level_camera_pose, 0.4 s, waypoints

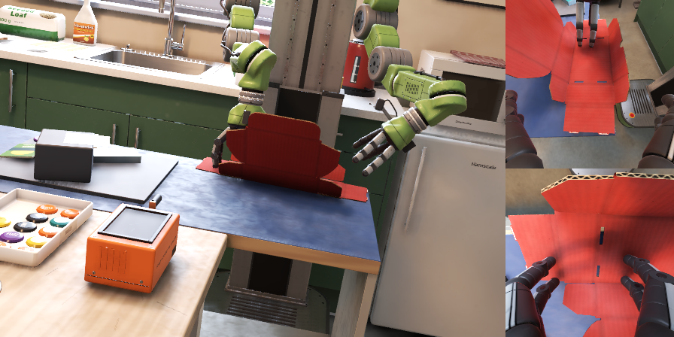R 33 432 1419, -1 99 -17, 99 -1 -13, 99, tips 19 -58 147, 18 58 147, -18 57 147, -18 -58 147. L 300 376 1396, -69 72 5, 17 9 98, 126, tips 18 101 127, 18 -102 129, -18 -102 129, -18 102 129. Base. Camera 452, 4 29 96, 99 -14 0
R508608605499599483599499487099t500500500i500500500m500500500r500500500 L575594599431572505517509598126t500500500i500500500m500500500r500500500 B500500500

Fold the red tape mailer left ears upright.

R508611606495598483599503487103t499501501i500504500 L570603598420559514519503598126t500501500i500499500m500499500r500501499
